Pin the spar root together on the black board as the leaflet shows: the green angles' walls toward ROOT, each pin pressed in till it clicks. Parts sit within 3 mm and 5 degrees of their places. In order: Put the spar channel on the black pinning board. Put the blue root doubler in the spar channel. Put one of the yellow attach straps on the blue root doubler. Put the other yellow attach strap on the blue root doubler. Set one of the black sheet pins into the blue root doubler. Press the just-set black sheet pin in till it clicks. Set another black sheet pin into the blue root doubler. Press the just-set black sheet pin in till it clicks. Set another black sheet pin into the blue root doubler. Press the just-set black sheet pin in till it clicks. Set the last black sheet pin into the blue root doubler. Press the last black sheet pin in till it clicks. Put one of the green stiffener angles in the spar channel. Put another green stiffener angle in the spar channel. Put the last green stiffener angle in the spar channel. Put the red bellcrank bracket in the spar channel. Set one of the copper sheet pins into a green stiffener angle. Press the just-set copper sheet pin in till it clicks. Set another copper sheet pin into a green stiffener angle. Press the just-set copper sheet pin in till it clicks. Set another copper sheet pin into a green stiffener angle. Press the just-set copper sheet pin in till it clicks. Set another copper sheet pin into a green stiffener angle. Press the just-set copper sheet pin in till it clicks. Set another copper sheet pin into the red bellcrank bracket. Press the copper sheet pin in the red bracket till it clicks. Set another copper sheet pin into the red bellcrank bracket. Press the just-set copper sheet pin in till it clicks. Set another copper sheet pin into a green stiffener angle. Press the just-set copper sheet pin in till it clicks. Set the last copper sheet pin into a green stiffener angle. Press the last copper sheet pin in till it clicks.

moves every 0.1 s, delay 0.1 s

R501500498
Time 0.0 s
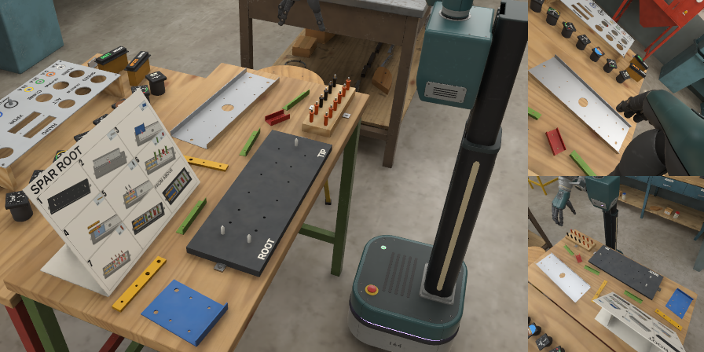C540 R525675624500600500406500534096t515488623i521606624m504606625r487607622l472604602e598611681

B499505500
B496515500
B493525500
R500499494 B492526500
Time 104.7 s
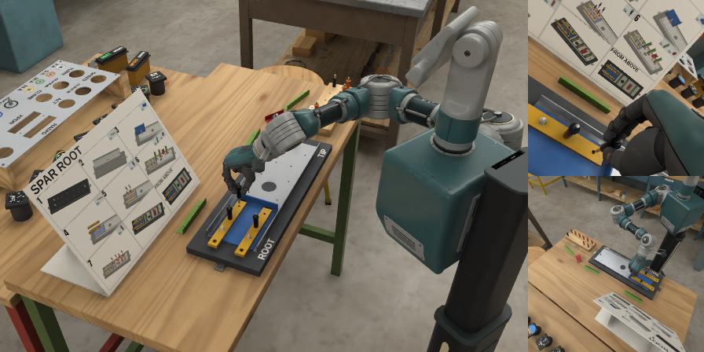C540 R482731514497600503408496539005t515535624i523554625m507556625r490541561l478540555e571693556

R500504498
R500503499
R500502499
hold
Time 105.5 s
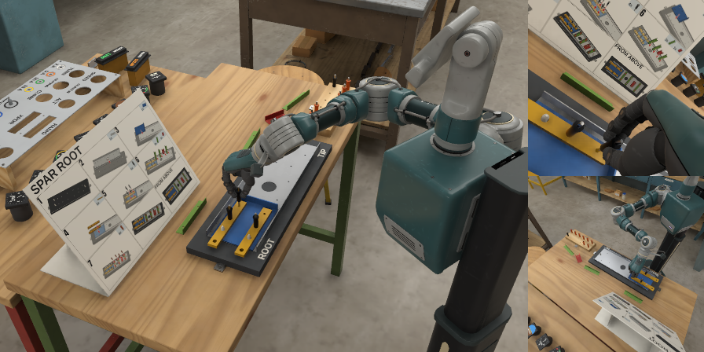C540 R482733513497600503408496539005t515535624i523554625m507556625r490541561l478540555e571694556

R500503499t501510498i500496499m499494498r499500498l501500498
R500504499t501511497i499495498m499494497r499500497
R500505499t501511496m500494497l500501498
R500507499t501512496i499495498m500493497r500501498l500501498
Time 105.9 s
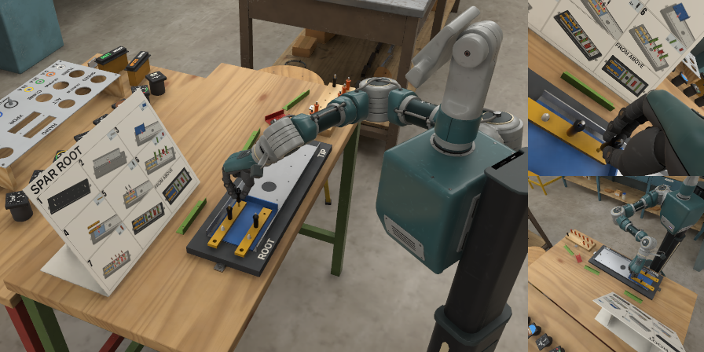C540 R482734513497600503408496539003t515536624i523553625m506555625r490541559l479540554e571695556

R500509499t501513496i499494498m500492497r500501498e501502500
R501509499t501515495l500501498e501502500
R501507499t501516495i498493498m500491496r500501498e501502500
hold
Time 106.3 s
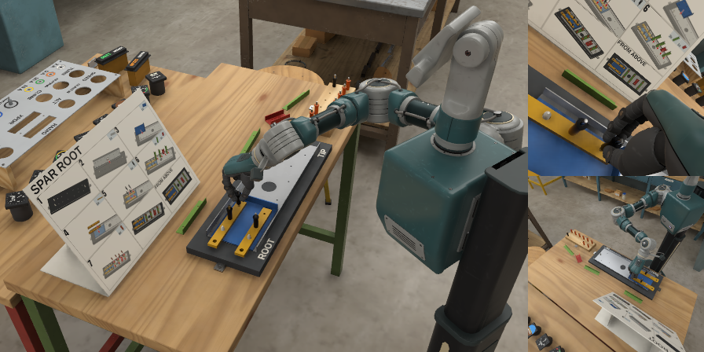C540 R482736513496600503408496540002t515537624i524553625m506555625r490542557l478542552e571695556

hold
hold
R500503499t501512496i499495498m499493497
R500500499t500504499i500498499m500498499
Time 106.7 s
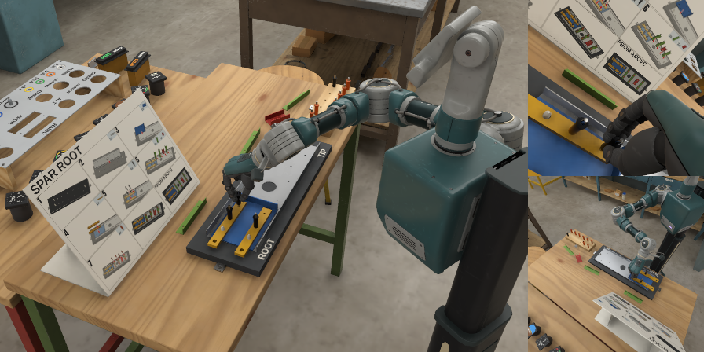C540 R482736513496600503408496540002t515537624i523553625m507555625r490543556l478542551e571695556

Rt500499500i500501500m500501500
R500498498t500499500i500502500
R500491498t500498500i500502500m500502500
R500483499t500498500i500502500m500502500
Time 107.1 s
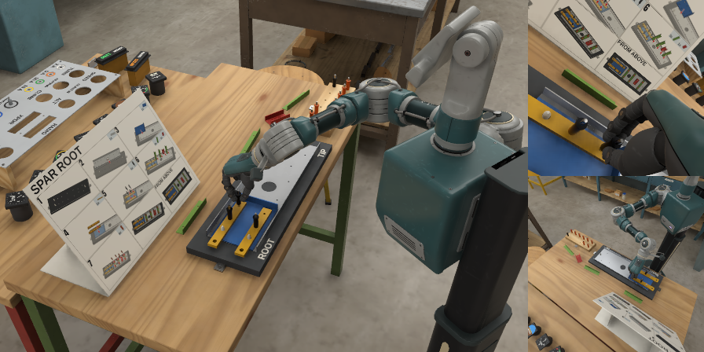C540 R482736513497600503408496540006t515535625i524555625m506557625r490543556l478542551e571694556

R503479498499500498500t500495500i500507500m500505500r500499502l500499501
R506481496497500497500t500492499i500512499m500509499l500500503
R510489495497500498500t500495500i500510500m500507500r500498506l500499504
R511497495499500499500r500499504l501498506
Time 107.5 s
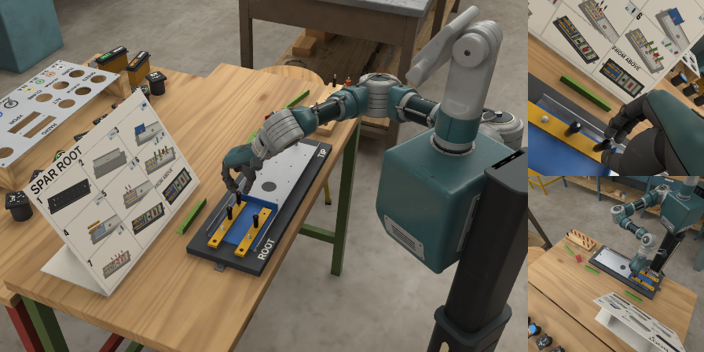C540 R484728512499600500408500540021t515528624i524563625m506565625r490542558l478542553e571691557

R508504497
R503508498r500500502l500499502
R500509499r500500502l500500502
R500509499r500500502
